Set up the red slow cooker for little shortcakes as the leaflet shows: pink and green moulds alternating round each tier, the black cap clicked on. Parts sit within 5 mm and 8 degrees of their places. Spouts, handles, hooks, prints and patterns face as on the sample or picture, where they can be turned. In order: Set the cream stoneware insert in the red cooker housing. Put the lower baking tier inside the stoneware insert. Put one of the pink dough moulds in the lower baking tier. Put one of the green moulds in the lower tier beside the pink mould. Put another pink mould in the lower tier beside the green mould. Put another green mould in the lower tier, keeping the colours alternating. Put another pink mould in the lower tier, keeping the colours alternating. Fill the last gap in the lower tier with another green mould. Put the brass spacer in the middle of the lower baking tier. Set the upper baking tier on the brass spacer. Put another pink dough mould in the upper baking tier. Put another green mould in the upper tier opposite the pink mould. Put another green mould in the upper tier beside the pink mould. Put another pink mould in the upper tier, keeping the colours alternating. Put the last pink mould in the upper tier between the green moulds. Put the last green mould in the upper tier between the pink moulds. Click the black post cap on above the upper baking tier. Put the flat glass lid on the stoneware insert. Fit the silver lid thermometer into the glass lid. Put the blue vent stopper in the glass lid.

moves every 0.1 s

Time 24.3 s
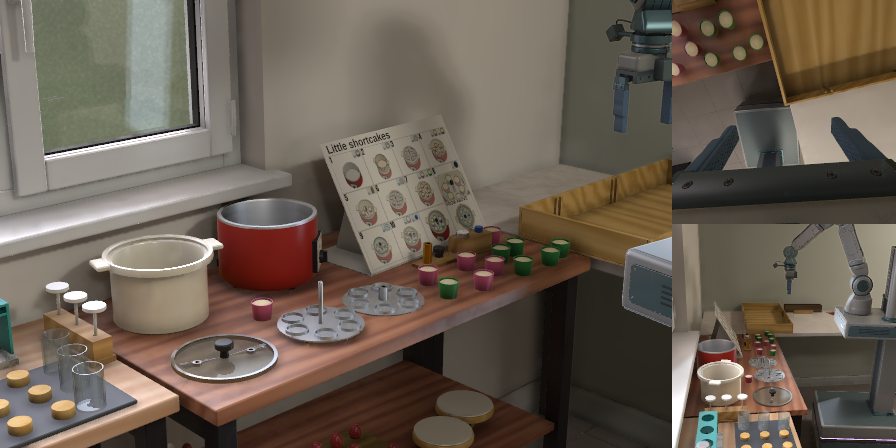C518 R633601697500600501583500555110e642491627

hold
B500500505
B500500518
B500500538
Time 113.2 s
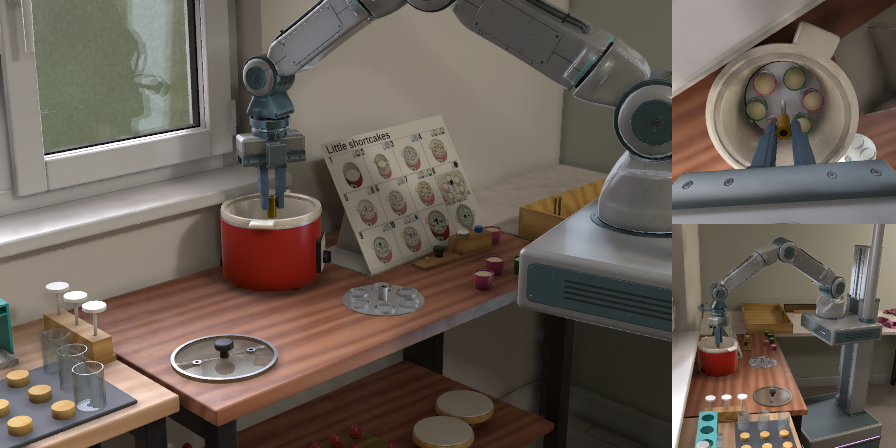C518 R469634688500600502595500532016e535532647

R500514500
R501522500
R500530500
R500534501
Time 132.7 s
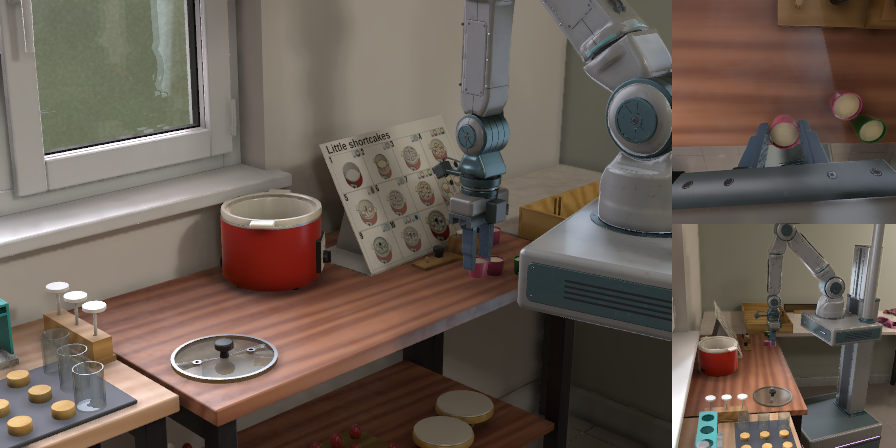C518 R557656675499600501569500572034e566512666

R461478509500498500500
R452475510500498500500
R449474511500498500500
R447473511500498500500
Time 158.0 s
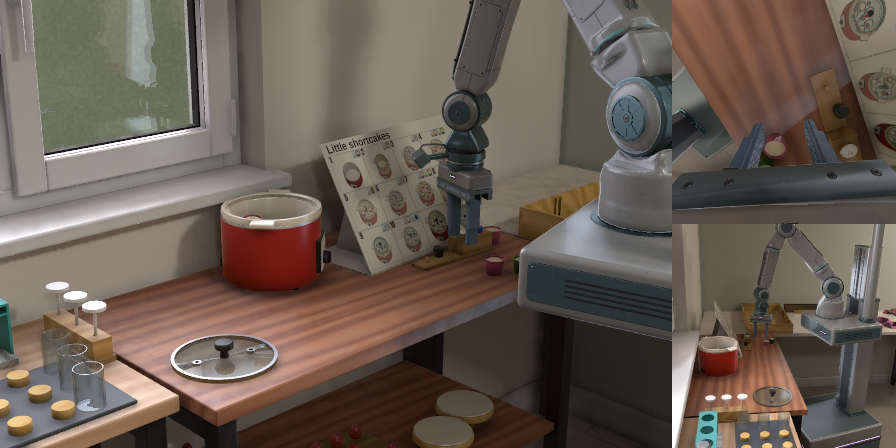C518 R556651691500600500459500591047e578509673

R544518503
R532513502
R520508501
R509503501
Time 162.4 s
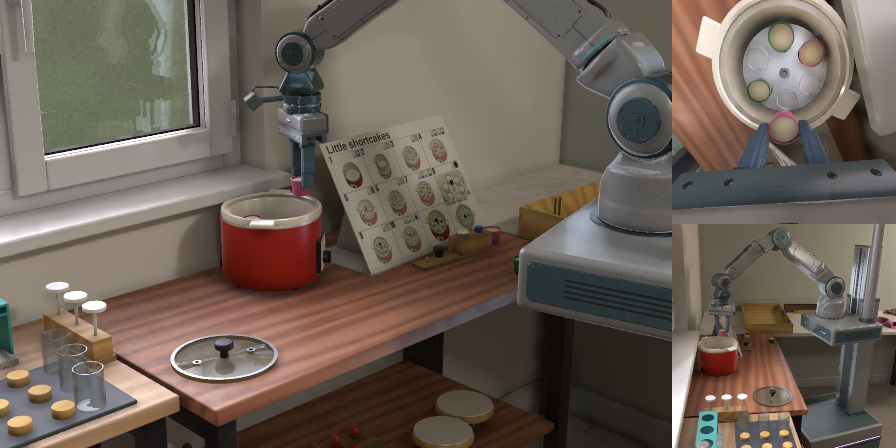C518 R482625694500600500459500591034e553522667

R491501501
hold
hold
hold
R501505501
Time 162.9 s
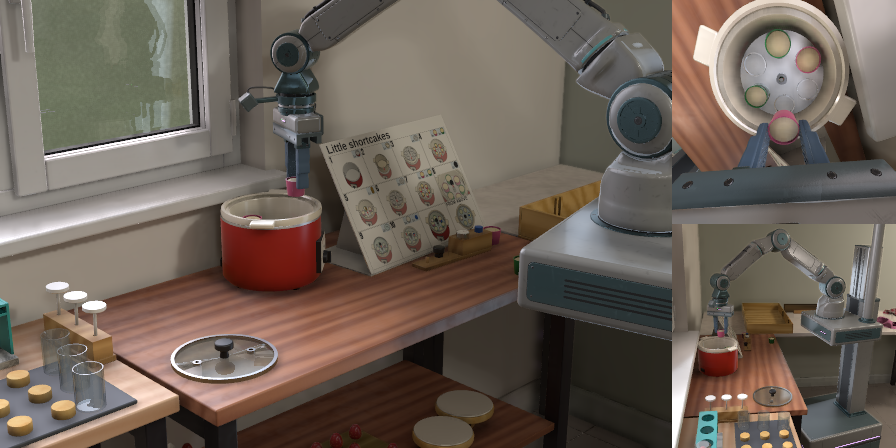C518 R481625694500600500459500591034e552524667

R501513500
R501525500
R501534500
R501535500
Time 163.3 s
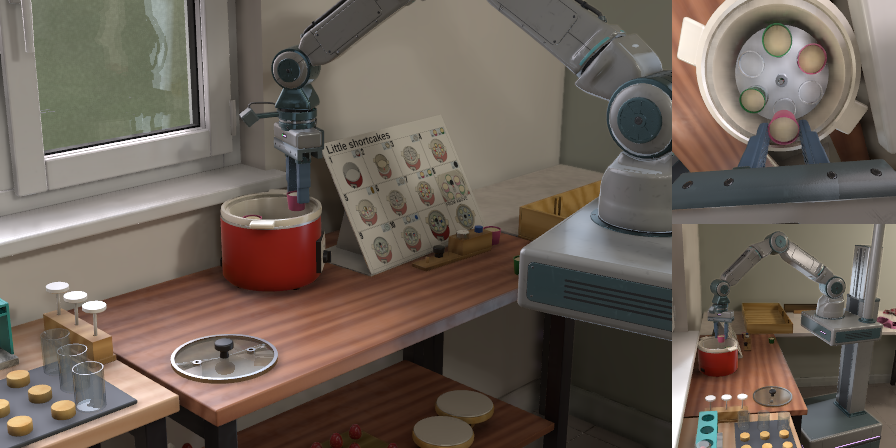C518 R481634695500600500459500591034e550528668

R501529500
R500519500
R500513500500500500510
R500506500500500500508
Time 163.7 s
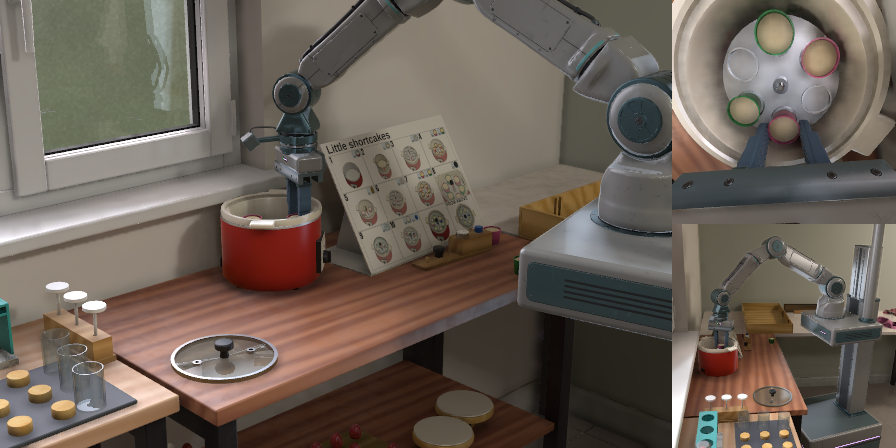C518 R481643695500600500459500591035e547533670

hold
R501503500
R501503501
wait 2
R501496500
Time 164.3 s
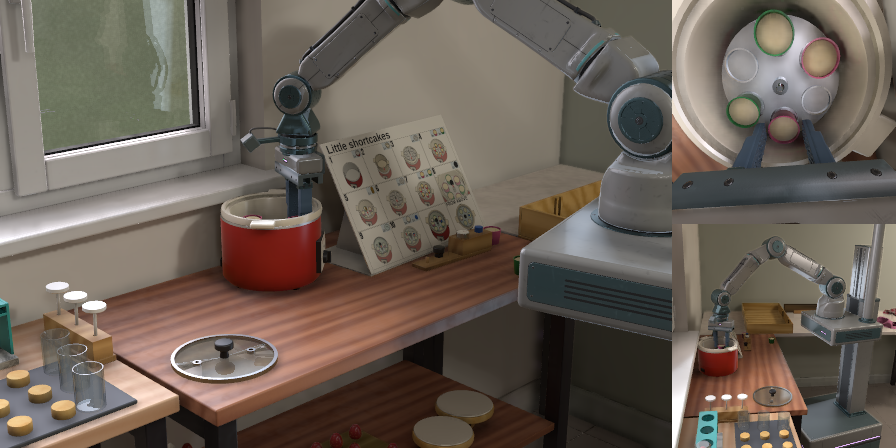C518 R481643695500600501459499591042e547533669

R501488500
R502473497
R506462494499499500505
R515460492499497500500
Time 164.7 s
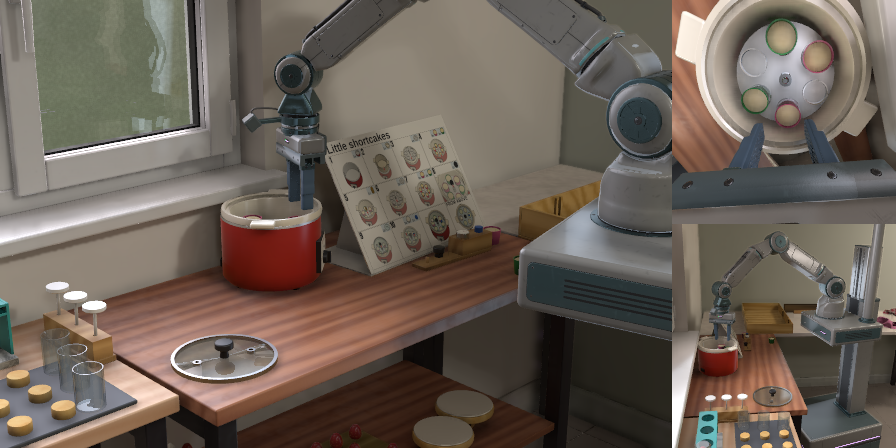C518 R482632693500600500459500591047e550527668

R526466494500496500500
R539476498500495500500
R548484504500494500500
R553493511500494500500
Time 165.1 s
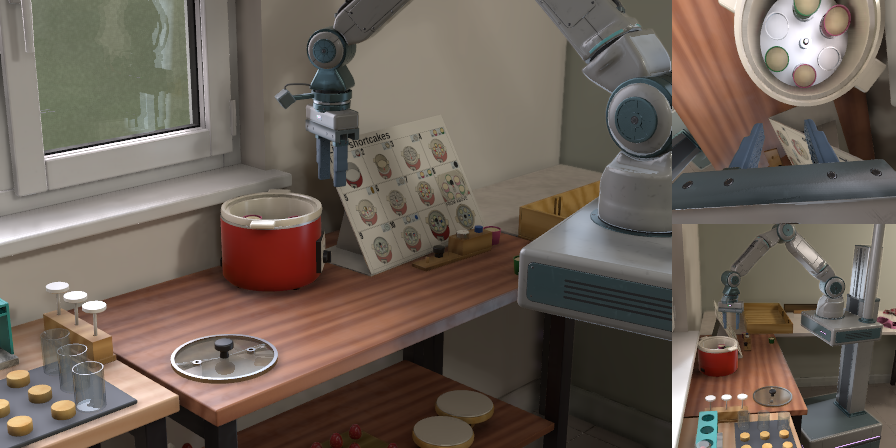C518 R498623693499600500452499588047e562514666

R553499516500494499500e534482508
R553505518500494499500
R553509521500494500500
R552513523500494500500
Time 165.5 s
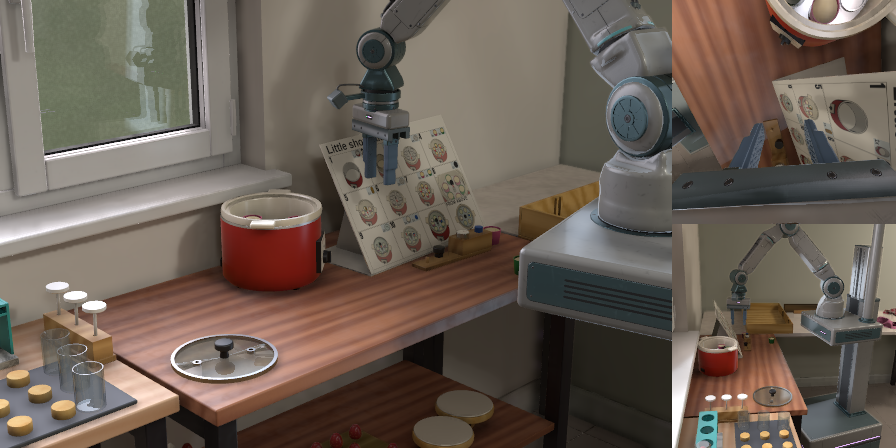C518 R520626700499600501445499583047e575508669

R550515524500494500500
R548519525500494500500
R547521526500494500500
R546523527500494499500
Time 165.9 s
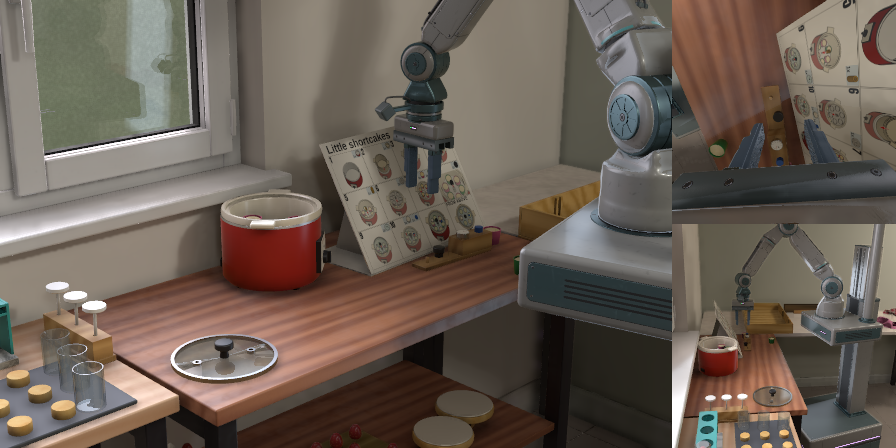C518 R539633710500600500438500578047e585508675

R544525528500494499500
R543527529500494500500
R541529530500495500500
R540530530500495500500
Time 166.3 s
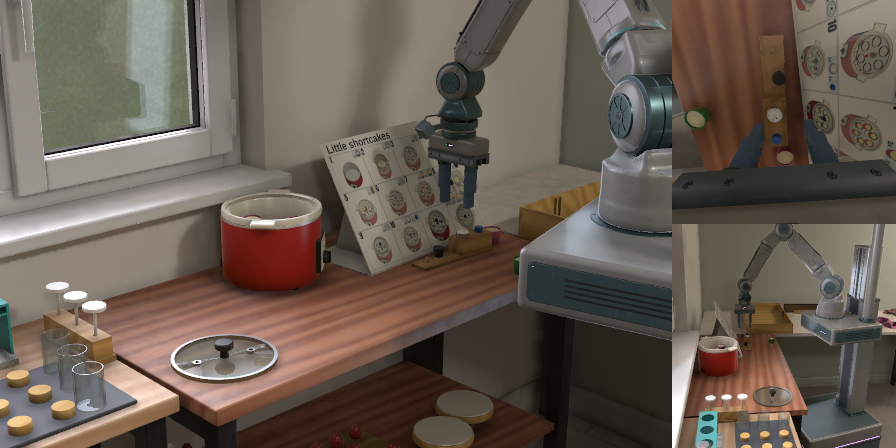C518 R557644721500600500432500573047e593514684

R539530530501494500500
R537527530501494500500
R534523527501495500500
R524516520500496500500
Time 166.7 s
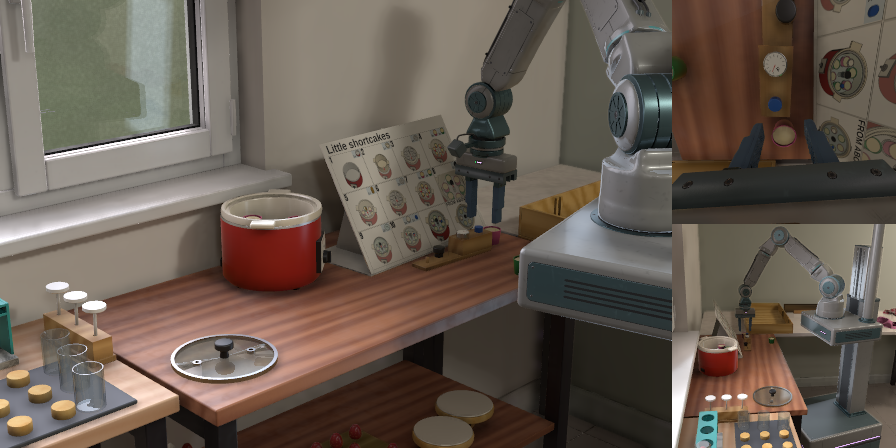C518 R571655732500600501427500568047e601522694

R516509512
R507503506
R503501502
hold
hold
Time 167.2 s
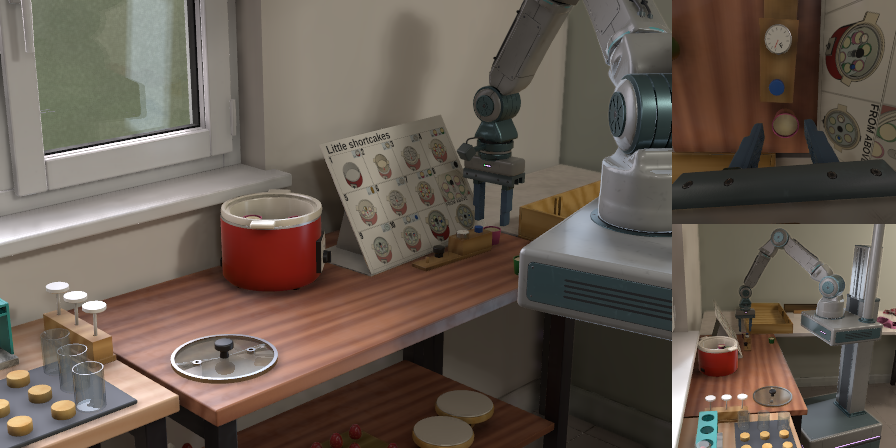C518 R574656734500600500426500567047e604525696

R499507501
R499514501
R500518501
R500515501
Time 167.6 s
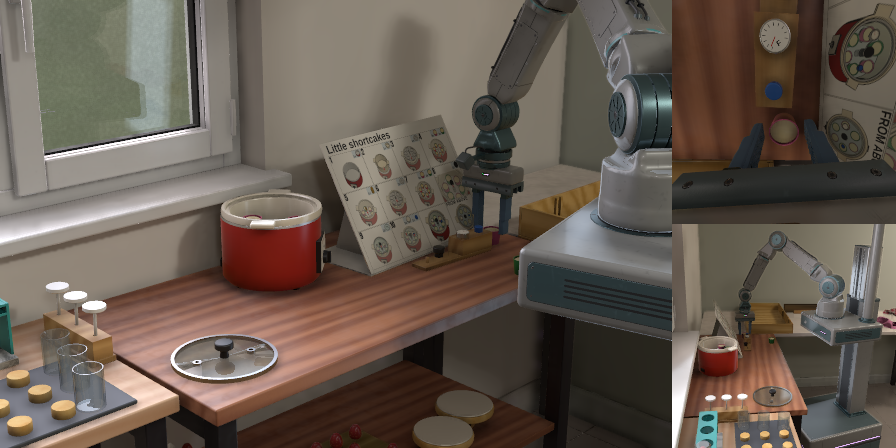C518 R574662734500600500426500567047e603528698

R501509500
hold
hold
R500500500500500500485
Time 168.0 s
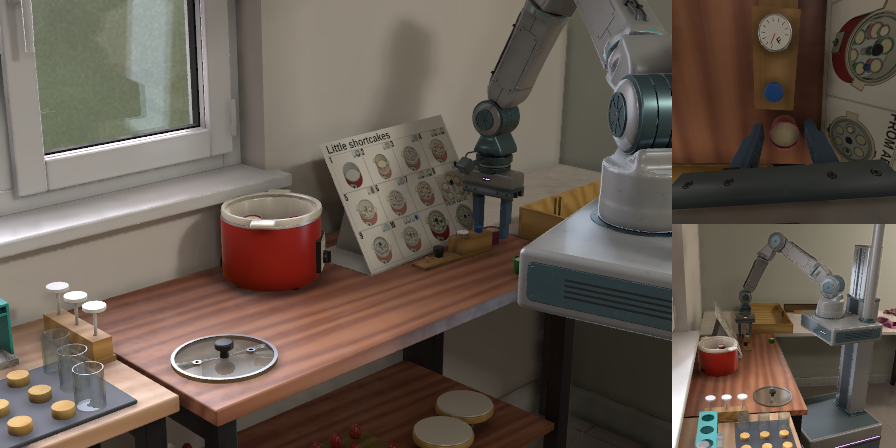C518 R574663734500600500426500567047e602529699

R500500500
hold
hold
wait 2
R499493500
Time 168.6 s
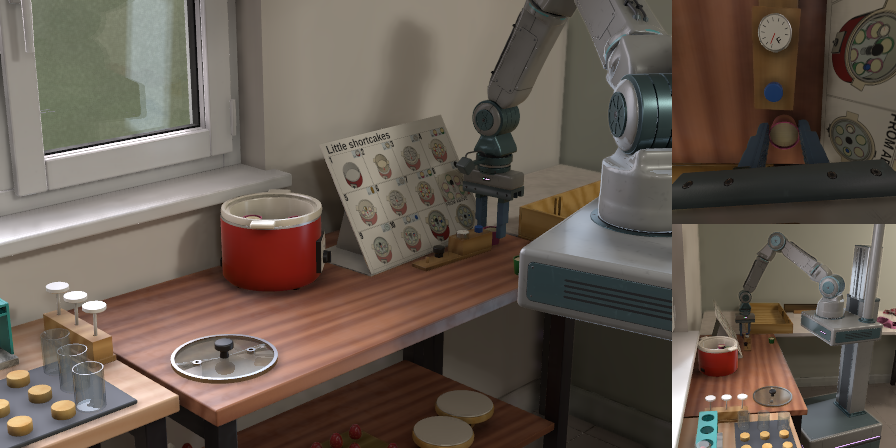C518 R574663734500600500426500567034e602529699

R499485500
R497472498500499500500
R495462496500498500500
R485457490500496500500
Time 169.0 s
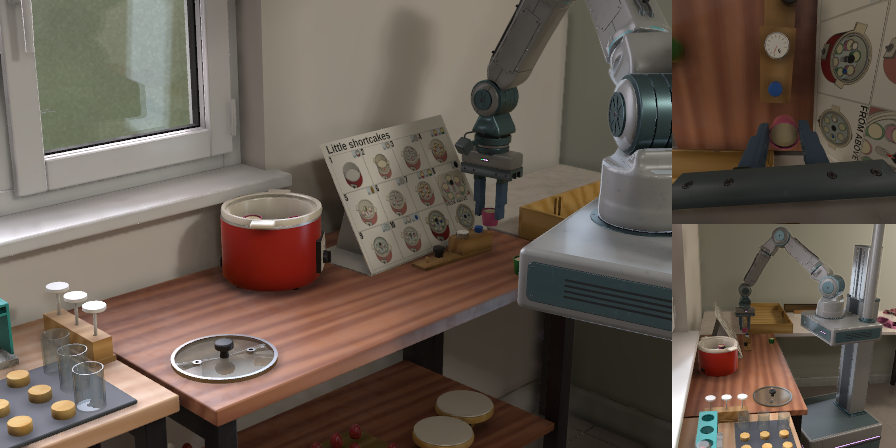C518 R573651733500600501425500566034e604523695

R475458482500494500500
R465465475500492500500
R460471472500492500500
R457477470500492500500
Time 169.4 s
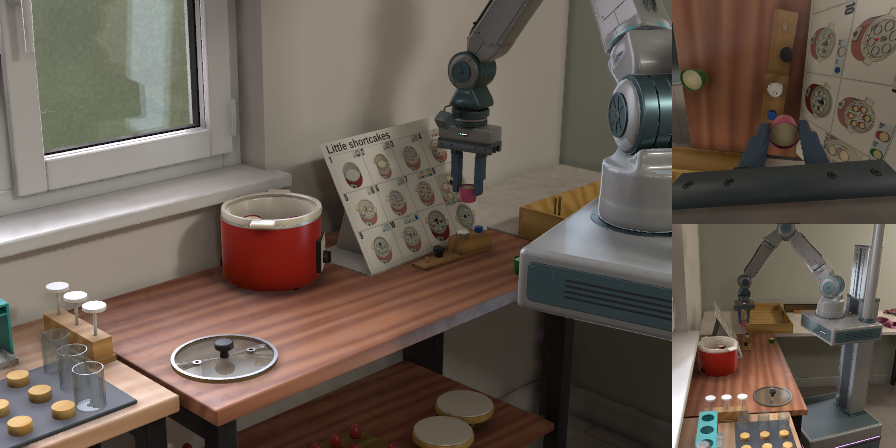C518 R558638724500600501418500558034e600513686

R455479469500492500500
R453482468500491500500
R453485469499492500500
R452487470499492500500
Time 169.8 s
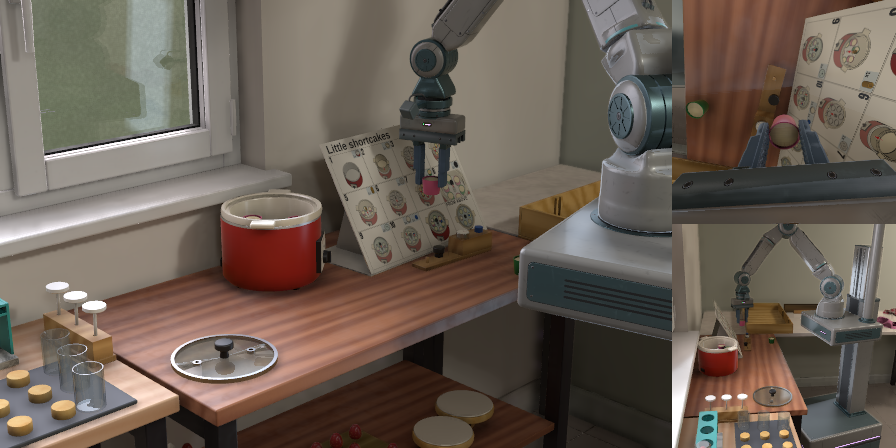C518 R539631712500600501412500548034e592509679

R453488471500492500500
R455489472500492500500
R457491473500493500500
R456493474500493500500
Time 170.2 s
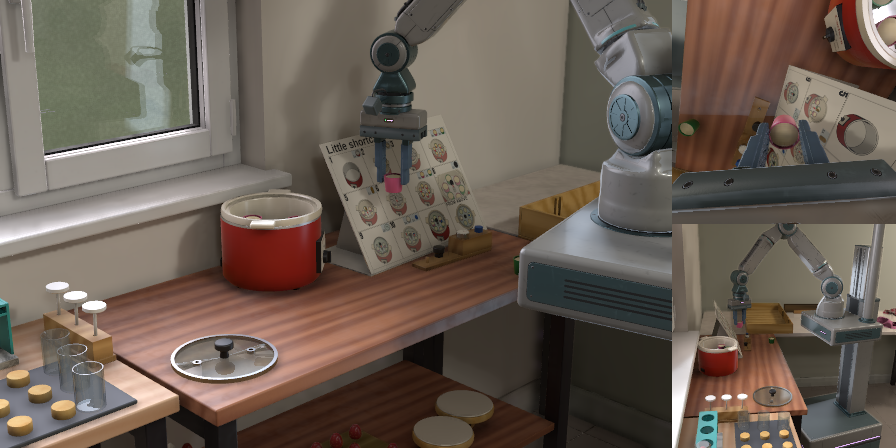C518 R521627701500600501408500539034e582510676

R452494473500492500500
R450495473500492500500
R449496473500492500500
R448497474500492500500
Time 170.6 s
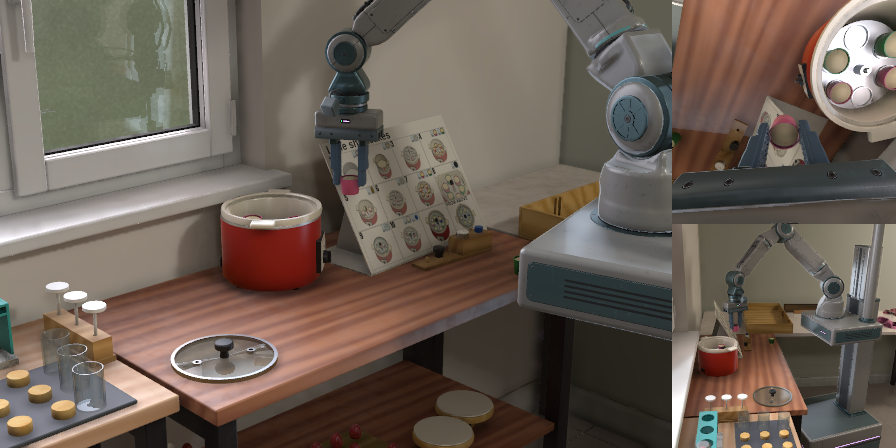C518 R504625692501600501404500529034e571514673

R447499474500492500500
R447501475500492501500
R448502476500492501500
R451503478500492501500
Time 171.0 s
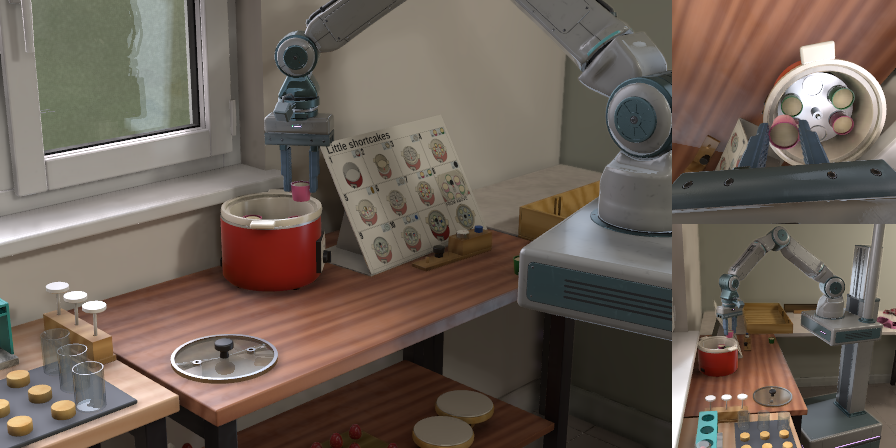C518 R480625682500600501401500517034e557522670

R456503480500493500500
R468502486500495500500
R481501491500497500500
R492500497
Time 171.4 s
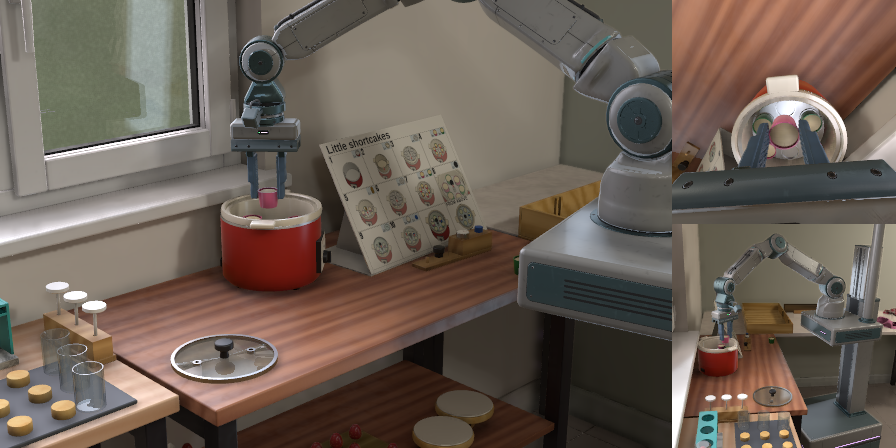C518 R468626676501600501401501511034e547530667

hold
hold
hold
R501505501
R501513502
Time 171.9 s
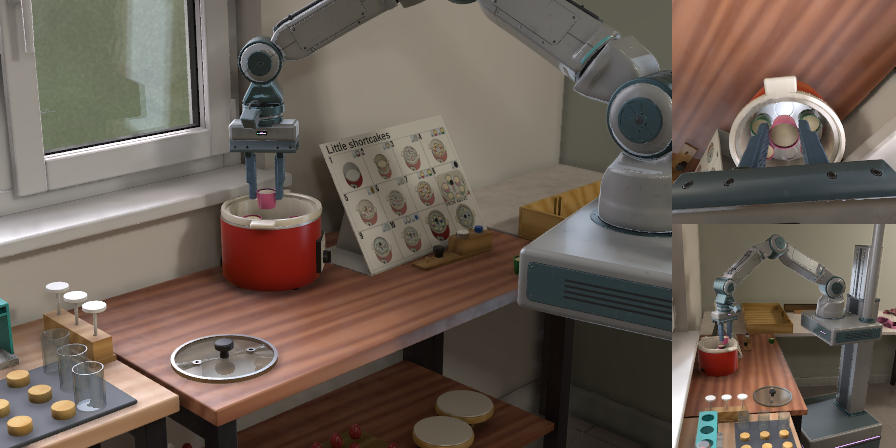C518 R468627677500600501401500511034e546531667

R501526502
R500535501
R500535500
R500529500
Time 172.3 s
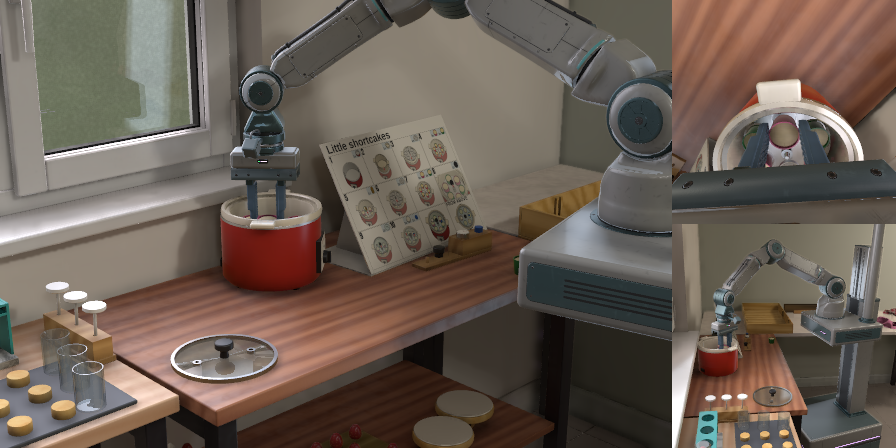C518 R468639677501600501401501511034e544537669

R501520500
R500513500500500500508
R500506500
hold
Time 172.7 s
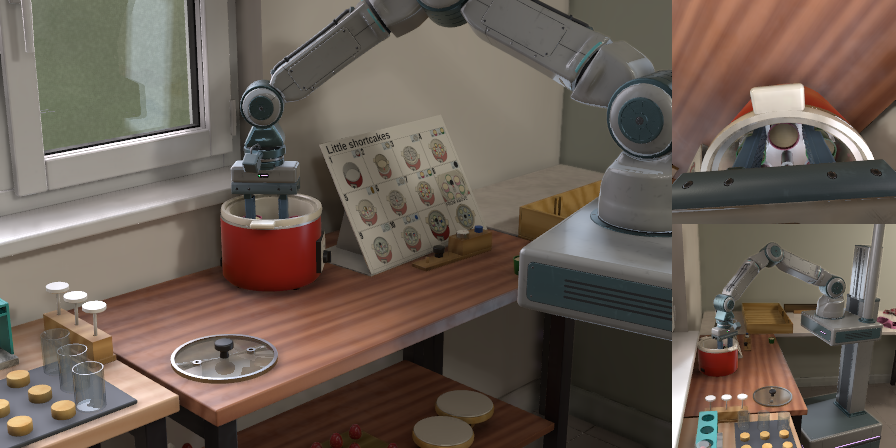C518 R468644677501600501401501511042e542540669

hold
R501500500
hold
R500500500
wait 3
R500493500
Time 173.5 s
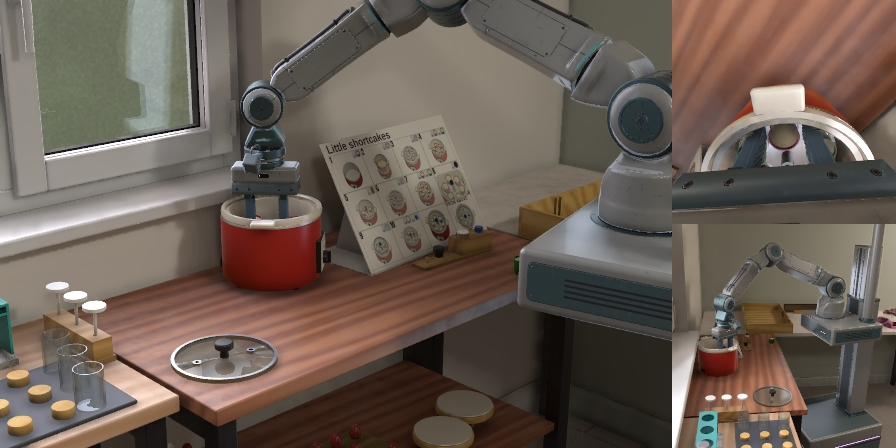C518 R468644677501600501401501511042e542540669

R501485501
R502474504
R507469509500501500505
R519470515500503500500e522477508
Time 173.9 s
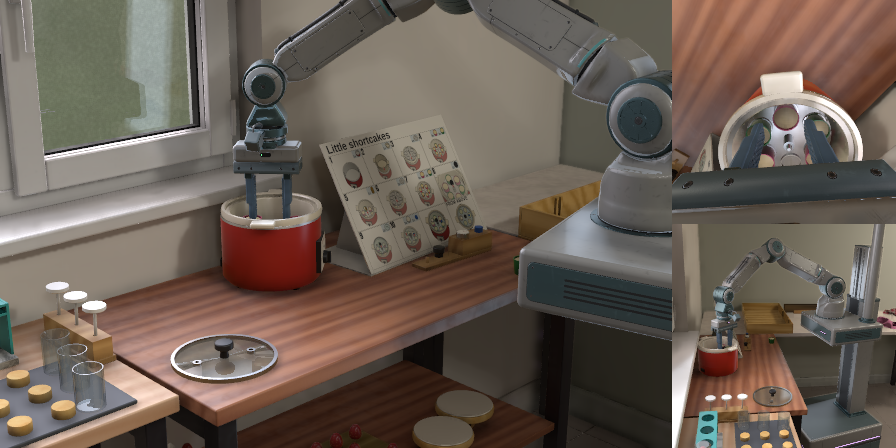C518 R469636679501600501401500511047e545535669

R533476518500505500500
R546485518500507500500
R554493513500508500500
R559501510500508500500
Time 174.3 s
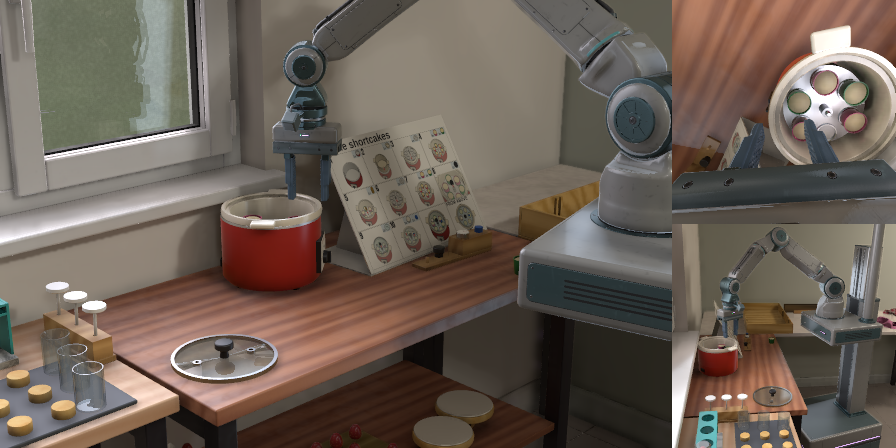C518 R488629685500600501402500521047e558523672

R560505507499507500500
R559508506499507500500
R559510505500508499500
R559512505500508499500
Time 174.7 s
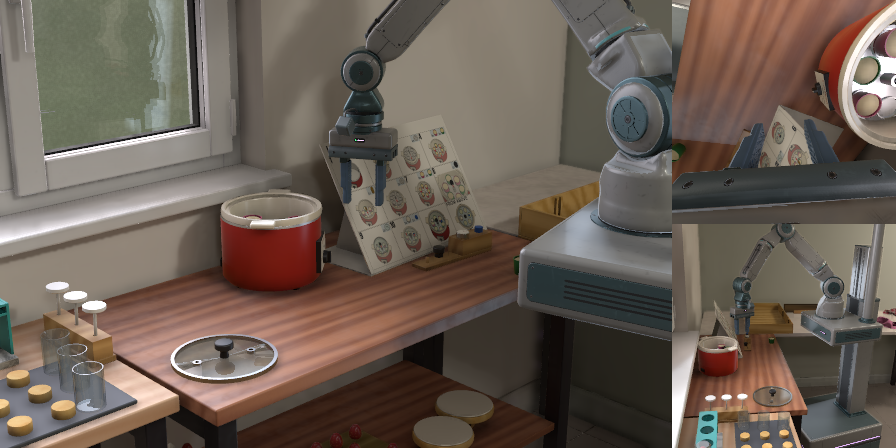C518 R512633687500600501405500531047e571513672

R558514504500508500500
R558515504500508500500
R558516504500508500500
R557517505500508500500
